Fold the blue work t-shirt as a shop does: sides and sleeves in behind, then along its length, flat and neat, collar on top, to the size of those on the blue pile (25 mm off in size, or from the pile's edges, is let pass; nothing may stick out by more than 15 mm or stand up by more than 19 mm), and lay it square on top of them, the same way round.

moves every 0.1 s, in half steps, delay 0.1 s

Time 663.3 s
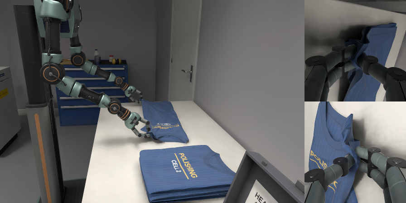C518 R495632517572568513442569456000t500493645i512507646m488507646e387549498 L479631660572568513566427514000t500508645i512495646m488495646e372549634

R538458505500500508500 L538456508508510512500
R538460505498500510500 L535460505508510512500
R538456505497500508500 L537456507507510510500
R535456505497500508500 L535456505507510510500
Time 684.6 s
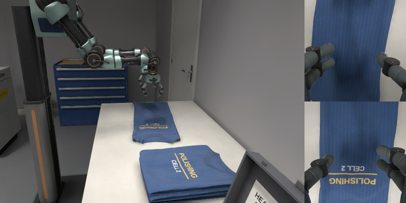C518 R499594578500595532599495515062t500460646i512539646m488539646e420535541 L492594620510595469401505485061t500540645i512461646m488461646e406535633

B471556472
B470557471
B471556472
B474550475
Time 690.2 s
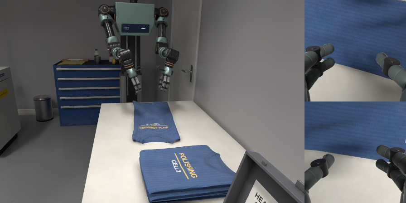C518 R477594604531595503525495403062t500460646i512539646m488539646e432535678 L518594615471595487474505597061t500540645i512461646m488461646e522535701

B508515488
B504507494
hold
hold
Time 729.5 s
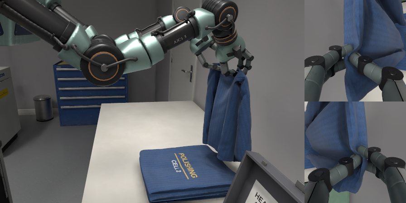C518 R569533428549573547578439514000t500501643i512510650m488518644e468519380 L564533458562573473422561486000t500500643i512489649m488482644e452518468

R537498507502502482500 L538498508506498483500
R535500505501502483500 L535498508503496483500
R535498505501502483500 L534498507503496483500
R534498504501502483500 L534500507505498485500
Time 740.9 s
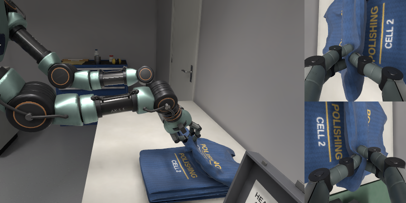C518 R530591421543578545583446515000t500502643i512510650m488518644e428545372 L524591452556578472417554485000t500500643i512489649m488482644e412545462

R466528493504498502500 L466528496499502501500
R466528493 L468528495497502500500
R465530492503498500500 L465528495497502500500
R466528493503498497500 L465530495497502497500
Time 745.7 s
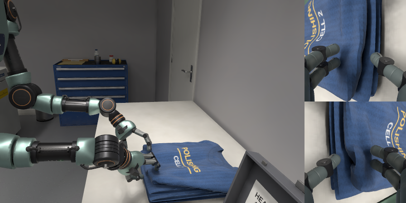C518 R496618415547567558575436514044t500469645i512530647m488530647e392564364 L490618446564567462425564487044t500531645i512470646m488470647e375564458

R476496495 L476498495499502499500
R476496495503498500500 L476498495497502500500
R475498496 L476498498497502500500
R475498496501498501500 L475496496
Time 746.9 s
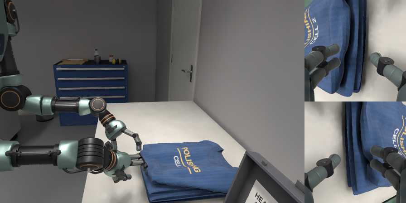C518 R486617413545565561575436513044t500469645i512530647m488530647e382566362 L480617444563566458424564486044t500531645i512470646m488470647e366566456

R515450489504512513500 L508452517493486510500
R519442488504516516500 L513440520491484514500
R520444487504516516500 L513442520491484514500
R522444488505516517500 L516444520491484514500
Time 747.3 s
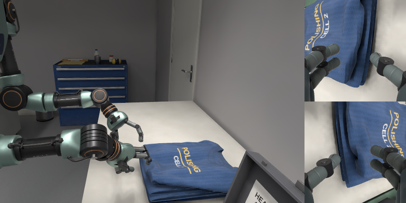C518 R489608411544568558582443505044t500469645i512530647m488530647e384566362 L482608448562568461422557476044t500531645i512470646m488470647e367566457

R522446488504516516500 L516446520490482512500
R522450491504516516500 L516450518490482512500
R522452491504518516500 L518454516491484514500
R524456491509522516500 L521456516488480514500
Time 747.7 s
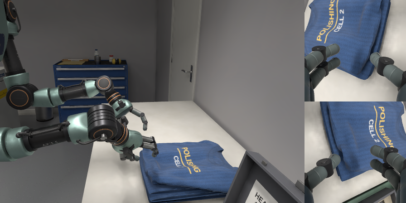C518 R495595408543572554589455490044t500469645i512530647m488530647e392565362 L487595453559572464420545460044t500531645i512470646m488470647e375565459

R524460491511526515500 L521460516485474511500
R526458492512528516500 L521458516483472511500
R524458494512528516500 L519458515483472511500
R524462494511526515500 L522460515484472509500
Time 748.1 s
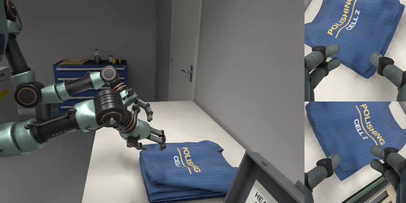C518 R500588407544573552590466471044t500469645i512530647m488530647e397564362 L491588456560573467426534442044t500531645i512470646m488470647e379563461

R527462494511526515500 L524462516484472509500
R529464492512528516500 L524464516485472511500
R529464492511528517500 L524464516485474511500
R530464494511528515500 L526462514483472511500
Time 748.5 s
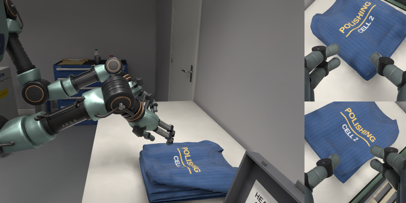C518 R507580405546574549585480451044t500469645i512530647m488530647e404562363 L497580460561574471438521424044t500531645i512470646m488470647e386561462

R528464495511528515500 L525464515483472511500
R528466495511528515500 L525468515484474509500
R531468495512528516500 L528468515484472509500
R533468497512528516500 L531468515485472511500
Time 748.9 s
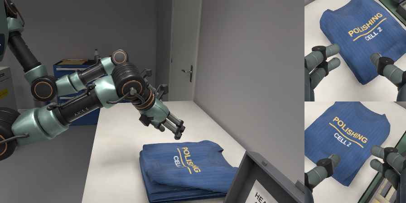C518 R514573404547575545574494433044t500469645i512530647m488530647e411558364 L503573463560575474454506411044t500531645i512470646m488470647e393558465

R533470497512528516500 L531470515484472512500
R533474497511526515500 L529472514483472511500
R534472498511528515500 L531472515484472509500
R534474498511528515500 L531476512485474511500
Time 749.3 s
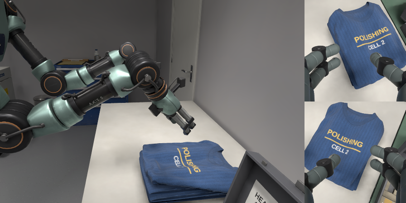C518 R522567403547577542558509419044t500469645i512530647m488530647e420553364 L510567466559577477474491404044t500531645i512470646m488470647e402553467

R535476500512528516500 L532476514484472509500
R537480498512528516500 L534478512484472509500
R534482498509526513500 L532482511485474511500
R520488498505514509500 L518488508491484505500
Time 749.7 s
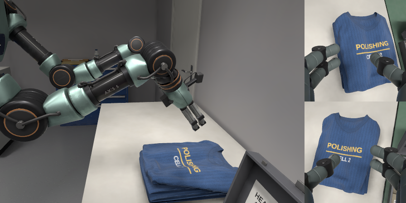C518 R530563403547579539537522410044t500469645i512530647m488530647e429547365 L518563469557579480496478403044t500531645i512470646m488470647e410547469

R504494502503504503500
L496496498500500500500
R494496500 L496496498
hold
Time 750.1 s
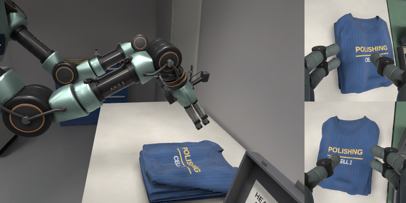C518 R532562403546580539533525409044t500469645i512530647m488530647e432544366 L520562470557580480501475403044t500531645i512470646m488470647e413544470

R496500498t500496500i500504500m500504500 L496500498t500505500i500496500m500496500
R486500497499500501500t500487500i500513500m500512500 L484498498t500513500i500488500m500488500
R470498495t500480500i500520500m500520500 L470498495500500503500t500521500i500480500m500480500
R462496495500500503500t500475500i500525500m500525500 L463498493t500524500i500475500m500475500
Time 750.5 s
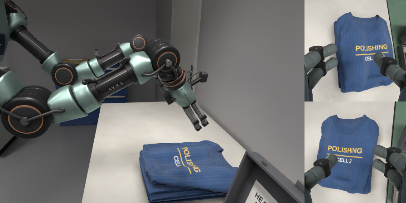C518 R530562403546580538533525409058t500462645i512537647m488537647e431545365 L518562470556580480501475403059t500539646i512463647m488463647e412545470

R462496495500500503500t500473500i500527500m500525500 L462496492498500504500t500526500i500477500m500475500
R465496495498500504500t500474500i500521500m500525499 L463498493t500525500i500479501m500479500
R468498495t500484500i500513500m500517499 L468498495500500503500t500516500m500487500
R480500497500500503500i500509499 L480500497500500503500i500489499m500490499
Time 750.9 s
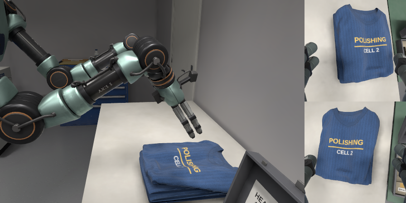C518 R522562402544582538532525409122t500428646i512567647m488569647e427548366 L510562468554581480502475403120t500571646i512433648m488433648e408548468

R493498498t500498499 L493498498t500502499
hold
hold
B503500500
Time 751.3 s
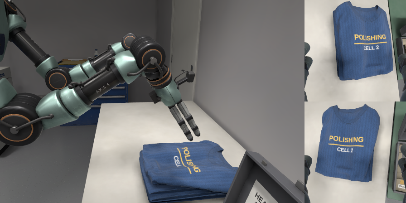C518 R521562401543582538532525409126t500425645i512574646m488574647e425549366 L509562468554582480502475403126t500575645i512426647m488426647e407549468

B513500500
B527500499
B538500499
R513508502 B544500499
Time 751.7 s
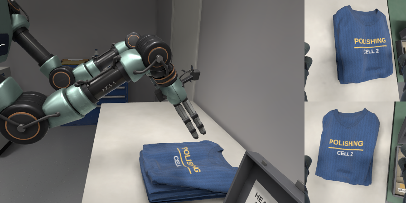C518 R527561402544582538532525409126t500425645i512574646m488574647e431549366 L515561469554582480502475403126t500575645i512426647m488426647e413549469

B546500499
B543500499
B533500499
B520499500
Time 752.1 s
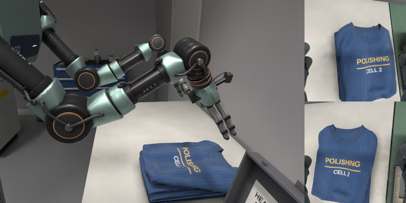C518 R550563406543582537531525408126t500425645i512574646m488574647e453550370 L539563473553582479502475403126t500575645i512426647m488426647e435549473

hold
hold
hold
hold
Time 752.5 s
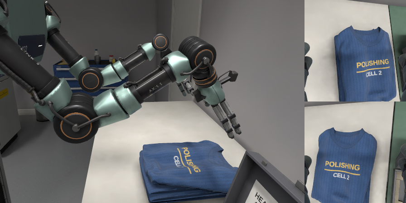C518 R550562405543582538531525408126t500425645i512574646m488574647e454550370 L538562472554582480502475403126t500575645i512426647m488426647e436550473

hold
hold
hold
hold
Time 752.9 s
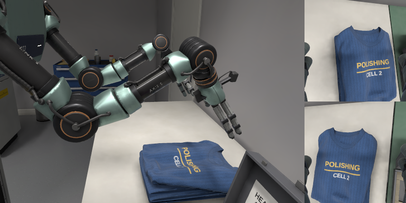C518 R551562406543582537531525408126t500425645i512574646m488574647e455549370 L539563473553582480502475403126t500575645i512426647m488426647e437549473

hold
hold
R497502503494490500500 L497502500504510502500
R497508506490478498500 L499508499510522502500
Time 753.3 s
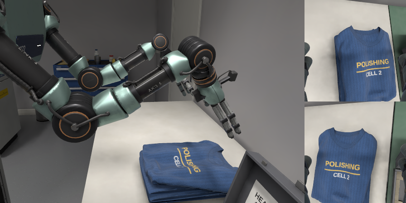C518 R550562406543582537532525409126t500425645i512574646m488574647e455550370 L538562473553582479501475403126t500575645i512426647m488426647e436549473

R496510507489474500500 L497510497511526503500
R494508508489474500500 L495508494511526503500
R493506507489474497500 L495506494511526503500
R490508507489474497500 L493508493510524502500
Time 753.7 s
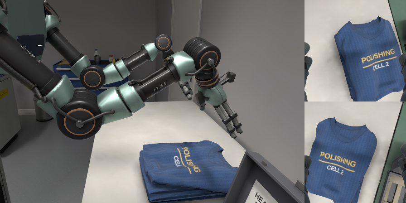C518 R550565407536585538549517415126t500425645i512574646m488574647e457548371 L538565472547585477483483403126t500575645i512426647m488426647e438548474

R491508508489474500500 L493508493511526500500
R494508508489474500500 L495508491513526502500
R494510508489474500500 L497510491511526503500
R493512507489474500500 L497510491511524503500
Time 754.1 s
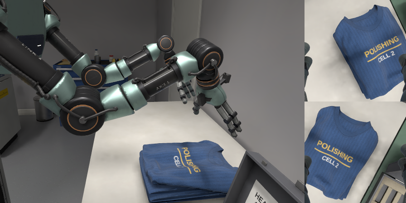C518 R548567409530588537566509425126t500425645i512574646m488574647e458546372 L537567470541588476464491407126t500575645i512426647m488426647e440547473

R493510507489474497500 L495510491511526503500
R491508508489474497500 L493508490511526503500
R491508508487474498500 L493508490511524503500
R491510508489474500500 L495510489511526503500
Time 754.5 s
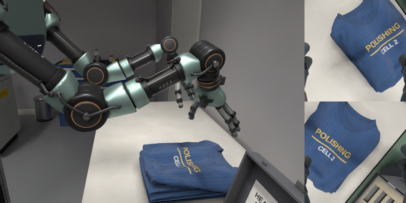C518 R547570411524591535579502439126t500425645i512574646m488574647e459545374 L537570468534591476447497415126t500575645i512426647m488426647e442545472

R491512508492474500500 L495512489508526503500
R494512508494474500500 L495512489506526503500
R494510508496474501500 L496510487504528502500
R491510508496472501500 L496510487504528502500
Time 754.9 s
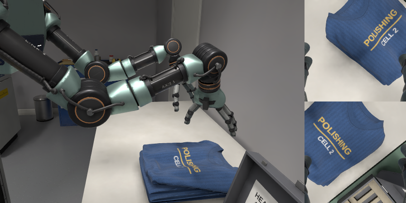C518 R546573413517593533590499456126t500425645i512574646m488574647e461543376 L536573466527593475431501428126t500575645i512426647m488426647e444543471

R491512508496472501500 L495512486504526502500
R490512510496472501500 L495512483503528503500
R490512510496472501500 L496510481503528503500
R490512510496472501500 L496512481504528502500
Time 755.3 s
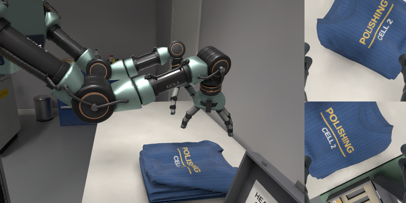C518 R544576415509594533597499477126t500425645i512574646m488574647e463540376 L535576462520594473417501444126t500575645i512426647m488426647e446540470

R493510510496474498500 L496512481504528502500
R491512511496474498500 L496512479504528502500
R490512510496472501500 L496512479504526502500
R490512510496472501500 L496512479504526502500
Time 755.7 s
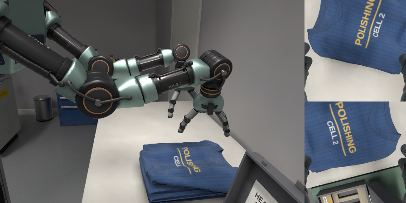C518 R542579417502595531600499497126t500425645i512574646m488574647e465538378 L535579458512595472407501463126t500575645i512426647m488426647e449537469

R491512511496472501500 L496512479503528503500
R491512511496474501500 L496512479503526503500
R494506505497484500500 L496506487503516500500
hold
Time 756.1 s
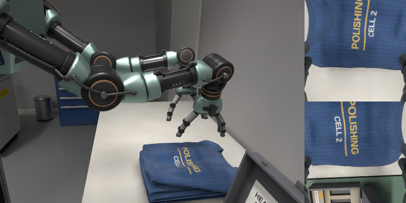C518 R541582419495596527599500517126t500425645i512574646m488574647e467534380 L535582453505596473402500481126t500575645i512426647m488426647e452533467

L496498498500500500500
R494498500
hold
hold
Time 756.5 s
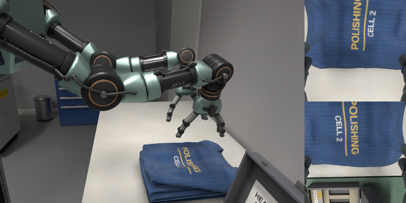C518 R541582419495596527598500518126t500425645i512574646m488574647e467534380 L535582453505596473402500482126t500575645i512426647m488426647e452533466

hold
R497500500 L496500501
R496510498e504508499 L496510501e503508503
R496526498e504524499 L497526500e504524502
R497540500e504534499 L497540500e506534503
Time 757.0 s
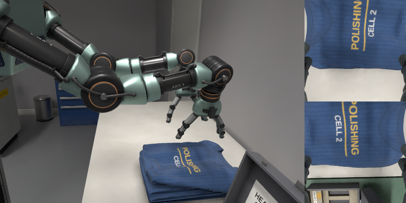C518 R541585419495596527598500518126t500425645i512574646m488574647e467535380 L534585453505596473402500482126t500575645i512426647m488426647e452534466

R499548499e504536499 L497550500e503536503
R499544499e504534499 L497546500e503536503
R497538500e504534499 L497538500e504534502
R497534500e506534500 L497532500e504534502
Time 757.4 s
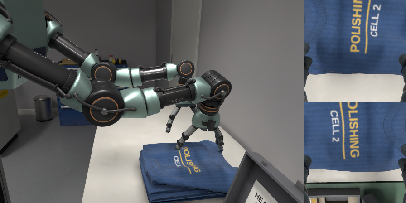C518 R541595419495596527598500518126t500425645i512574646m488574647e467544380 L535595453505596473402500482126t500575645i512426647m488426647e452543466

R496538498e504536499 L497536500e504536502
R496540498e504538499 L497540500e504536502
R497540500e504536499 L497540500e504534502
R497538500e506534500 L497536500e504534502
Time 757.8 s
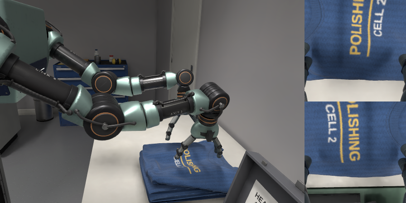C518 R541604419495596527598500518126t500425645i512574646m488574647e467553380 L535604453505596473402500482126t500575645i512426647m488426647e452552466

R497534500e506534500 L497534500e504536502
R497524500e506534500 L497526500e504536502
R497510500e506518500 L497512500e504518502
L496502498
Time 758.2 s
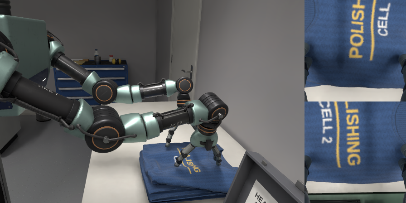C518 R541611419495596527598500518126t500425645i512574646m488574647e467563380 L535611454505596473402500482126t500575645i512426647m488426647e452562466

hold
hold
hold
R497510500 L497508500
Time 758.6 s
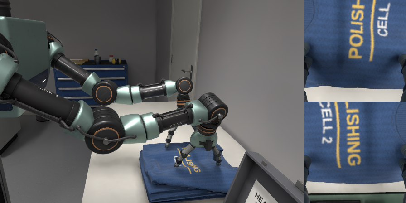C518 R541611419495596527598500518126t500425645i512574646m488574647e467562380 L534611453505596473402500482126t500575645i512426647m488426647e452562466

R497518500 L497518500
R496520498 L497520500
R499516499 L497516500
R499514499 L497514500
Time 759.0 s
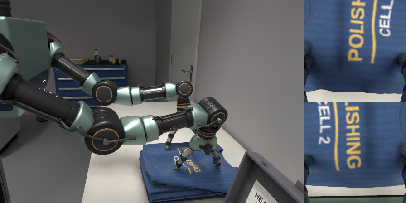C518 R541615419495596527598500518126t500425645i512574646m488574647e467563380 L535615453505596473402500482126t500575645i512426647m488426647e452562466

R497510500 L497512500
R496510498 L497510500
R496510498 L496510501
R497508500 L496508501
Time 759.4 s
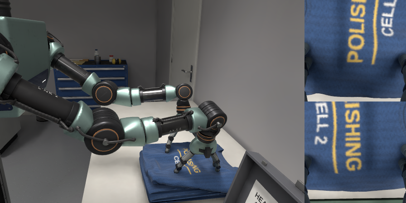C518 R541618419495596527598500518126t500425645i512574646m488574647e467563379 L535618453505596473402500482126t500575645i512426647m488426647e452562467

R497506500 L497506500
Rt500500501
hold
hold
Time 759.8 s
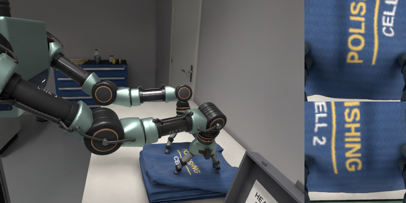C518 R541618419495596527598500518126t500424646i512574646m488574647e467563379 L535618453505596473402500482126t500575645i512426647m488426647e451562467

R497502500500500497500t500501500 L497502500500500500500
R497504500 L497504500500500497500
R497504500500500497500 L496504498502500496500t500500501
R497504500502500496500 L496506498502500496500
